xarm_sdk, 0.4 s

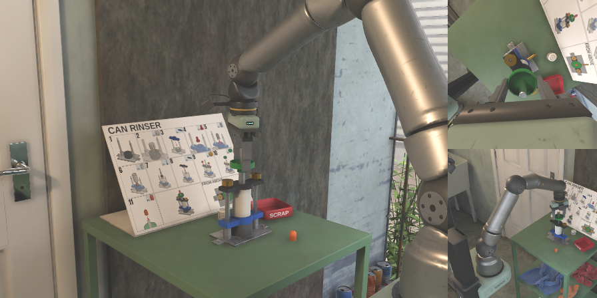R 570 -75 187, 1 0 -100, 88 -48 1, 59. Camera -201 701 450, 72 -67 -20, -68 -73 1
arm.set_servo_cartesian([570.1, -74.7, 186.9, 179.6, -0.3, 61.5])
arm.set_gripper_position(456)

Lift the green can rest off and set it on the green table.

arm.set_servo_cartesian([570.3, -74.8, 204.9, 180.2, -0.2, 60.5])
arm.set_gripper_position(411)
